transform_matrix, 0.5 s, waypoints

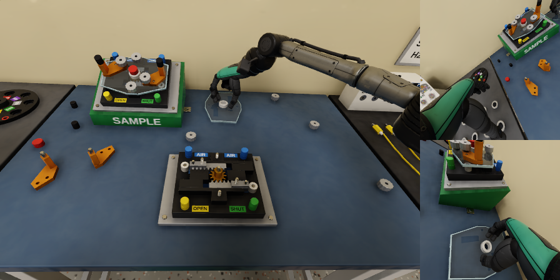R 696 -233 23, 2 2 -100, 80 60 3, 38, tips 15 20 125, 24 73 126, 6 74 125, -10 40 66, -22 39 59. L 496 346 154, 0 0 -100, -99 17 0, 96, tips 15 12 123, 21 -106 124, 4 -106 125, -13 -107 122, -28 -104 102. Base. Head -16 32. Camera 176 -24 378, 69 -23 -69, -26 -96 6
right matrix: -0.602 0.798 0.023 0.696 0.798 0.602 0.018 -0.233 0.001 0.029 -1.000 0.023; gripper: 0.038; thumb: 0.015 0.020 0.125; index: 0.024 0.073 0.126; middle: 0.006 0.074 0.125; ring: -0.010 0.040 0.066; little: -0.022 0.039 0.059
left matrix: -0.167 -0.986 0.001 0.496 -0.986 0.167 0.000 0.346 -0.001 -0.001 -1.000 0.154; gripper: 0.096; thumb: 0.015 0.012 0.123; index: 0.021 -0.106 0.124; middle: 0.004 -0.106 0.125; ring: -0.013 -0.107 0.122; little: -0.028 -0.104 0.102
base: 0.000 0.000 0.000
head: -0.273 0.558

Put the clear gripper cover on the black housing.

right matrix: -0.602 0.798 0.023 0.696 0.798 0.602 0.018 -0.233 0.000 0.029 -1.000 0.019; gripper: 0.027; thumb: 0.015 0.026 0.125; index: 0.024 0.065 0.126; middle: 0.006 0.066 0.125; little: -0.021 0.039 0.059
left matrix: -0.167 -0.986 0.002 0.496 -0.986 0.167 0.000 0.346 -0.001 -0.002 -1.000 0.154; middle: 0.004 -0.107 0.125
head: -0.275 0.556
